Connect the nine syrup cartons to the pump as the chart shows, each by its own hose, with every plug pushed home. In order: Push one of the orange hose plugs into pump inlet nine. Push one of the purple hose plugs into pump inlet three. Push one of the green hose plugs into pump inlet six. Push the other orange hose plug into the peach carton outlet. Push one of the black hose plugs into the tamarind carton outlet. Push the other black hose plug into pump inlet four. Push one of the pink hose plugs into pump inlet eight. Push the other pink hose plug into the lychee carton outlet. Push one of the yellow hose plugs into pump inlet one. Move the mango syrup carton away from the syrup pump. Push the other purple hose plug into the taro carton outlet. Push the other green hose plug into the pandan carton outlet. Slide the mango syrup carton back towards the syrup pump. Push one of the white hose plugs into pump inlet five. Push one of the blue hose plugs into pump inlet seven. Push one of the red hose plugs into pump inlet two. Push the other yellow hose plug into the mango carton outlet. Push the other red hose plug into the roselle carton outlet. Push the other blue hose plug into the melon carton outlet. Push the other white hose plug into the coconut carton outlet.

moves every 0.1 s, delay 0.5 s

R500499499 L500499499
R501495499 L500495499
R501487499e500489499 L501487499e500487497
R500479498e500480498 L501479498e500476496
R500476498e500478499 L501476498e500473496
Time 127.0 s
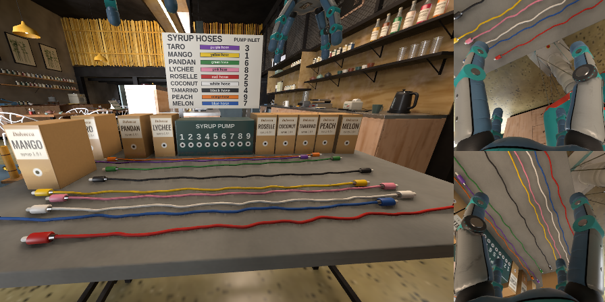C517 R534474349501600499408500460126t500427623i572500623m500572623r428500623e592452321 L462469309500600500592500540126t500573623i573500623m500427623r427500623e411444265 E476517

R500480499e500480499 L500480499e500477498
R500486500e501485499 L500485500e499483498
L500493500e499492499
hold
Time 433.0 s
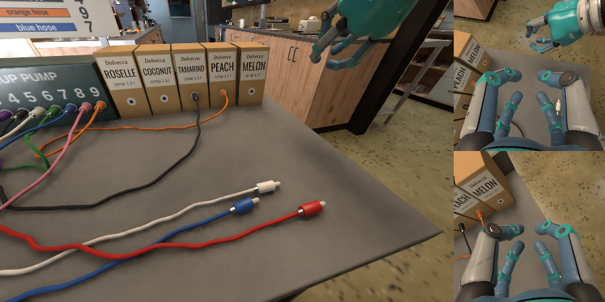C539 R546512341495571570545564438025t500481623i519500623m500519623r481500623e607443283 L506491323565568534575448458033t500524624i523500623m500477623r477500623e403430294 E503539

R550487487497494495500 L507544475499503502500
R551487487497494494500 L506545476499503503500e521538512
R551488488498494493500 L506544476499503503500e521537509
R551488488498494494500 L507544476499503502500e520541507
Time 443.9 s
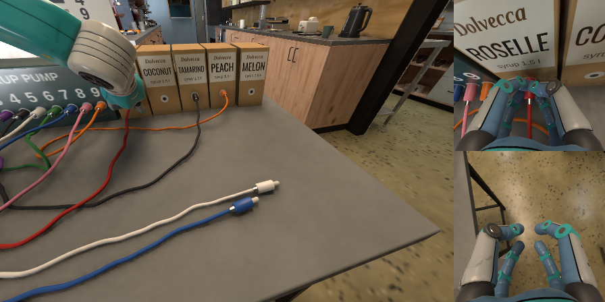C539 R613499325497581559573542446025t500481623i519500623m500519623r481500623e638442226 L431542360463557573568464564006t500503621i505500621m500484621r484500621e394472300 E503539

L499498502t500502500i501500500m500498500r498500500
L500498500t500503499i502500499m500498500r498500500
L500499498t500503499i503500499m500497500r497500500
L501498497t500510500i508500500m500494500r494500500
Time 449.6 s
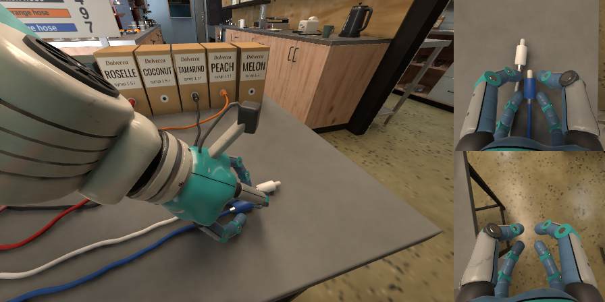C539 R613499325497581559573542446025t500481623i519500623m500519623r481500623e638442226 L501552288559576526578455457030t500523623i523500623m500479622r477500623e412480305 E503539

Lt500495500i496500500m500498501r499500500
Lt500495500i496500500r499500500
Lt500495500i496500500
Lt500495500i495500500
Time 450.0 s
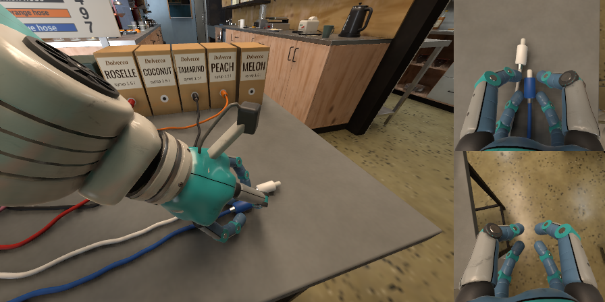C539 R613499325497581559573542446025t500481623i519500623m500519623r481500623e638442226 L501552288559577526578455457026t500520623i522500623m500481622r478500623e412480305 E503539

Lt500495500i495500500
Lt500495500i495500500
Lt500495500i495500500
Lt500500499i495500500
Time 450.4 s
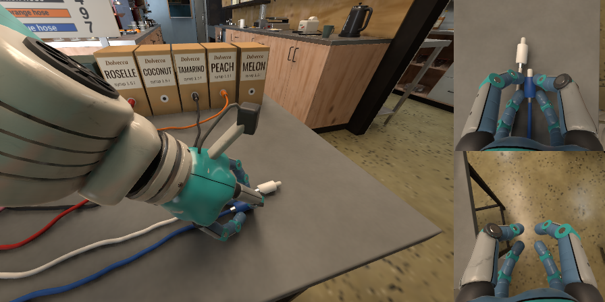C539 R613499325497581559573542446025t500481623i519500623m500519623r481500623e638442226 L501552288559577526578455457019t500514623i517500623m500481622r479500623e412480305 E503539

Lt500501500i495500500
L500499499i494500500
L500495499i494500500
L501489499t500493496i490500494m500508497r510500496
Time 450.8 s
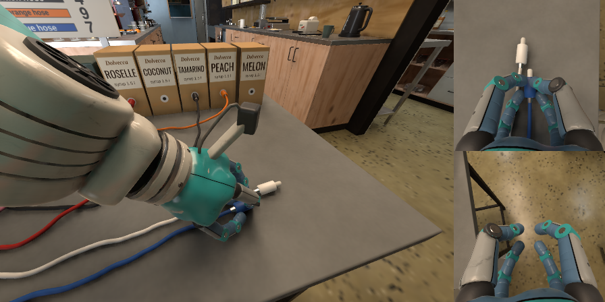C539 R613499325497581559573542446025t500481623i519500623m500519623r481500623e638442226 L501552288559577526578455457014t500509623i512500623m500481622r478500623e412480305 E503539

L501482499i490500493
L500477499t500492496i491500493m500509496r510500496e501478503
L500473500t500498500i498500501m500498502r498500502
L500477500t500497500i496500503m500498503r498500503
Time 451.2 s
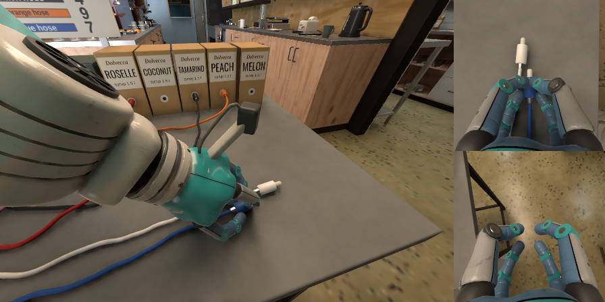C539 R613499325497581559573542446025t500481623i519500623m500519623r481500623e638442226 L501552288559577526578455457015t500509624i508500624m500481622r478500623e412480305 E503539

L500488499t500496500i498500500m500499503r499500503
Lt500494499i497500498m500502501r502500501
Lm500504501r504500501
Lm500505500r504500500
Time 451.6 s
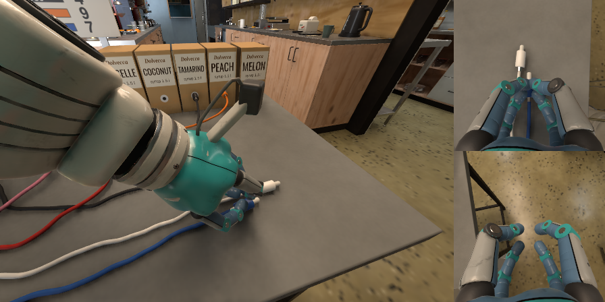C539 R613499325497581559573542446025t500481623i519500623m500519623r481500623e638442226 L501544288559577526578454457005t500507623i505500622m500488620r488500619e412471306 E503539

L496496498t500509498i510500498m500497500r498500500
L490491495t500517500i517500498m500488500r489500500
L484486492t500515499m500488500
L481483491
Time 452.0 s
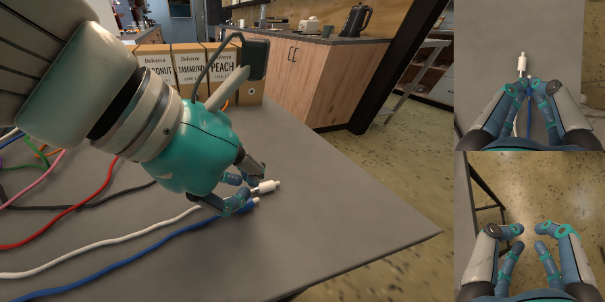C539 R613499325497581559573542446025t500481623i519500623m500519623r481500623e638442226 L501540288559577526578454457007t500507625i506500625m500487623r486500623e412469306 E503539

L485485491e501467498
L491491494e527441500
L496496498e527453499
Le514481498
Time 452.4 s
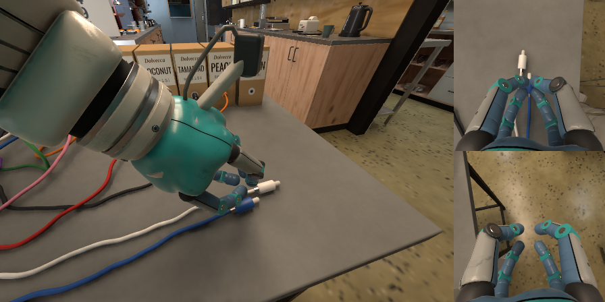C539 R613499325497581559573542446025t500481623i519500623m500519623r481500623e638442226 L499539287559577526578454457016t500515624i512500623m500485623r485500623e410468305 E503539

L499499500
hold
hold
hold
